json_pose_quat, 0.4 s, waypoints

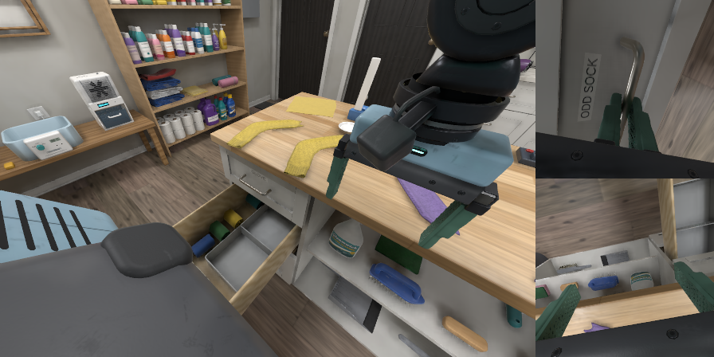R 430 45 982, 0 0 -100, 0 100 0, 110. L 160 400 516, 87 -1 -49, -49 1 -87, 10. Base. Head 40 42. Camera 218 54 1180, 57 48 -67, 64 -77 0
{"right": {"position": [0.430, 0.045, 0.982], "rotation": [0.000, 0.000, 1.000, 0.000], "gripper": 0.110}, "left": {"position": [0.160, 0.400, 0.516], "rotation": [0.356, -0.607, 0.613, -0.358], "gripper": 0.010}, "base": [0.000, 0.000, 0.000], "head": [0.697, 0.734]}

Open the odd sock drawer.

{"left": {"position": [0.153, 0.401, 0.515], "rotation": [0.355, -0.609, 0.615, -0.354], "gripper": 0.007}}
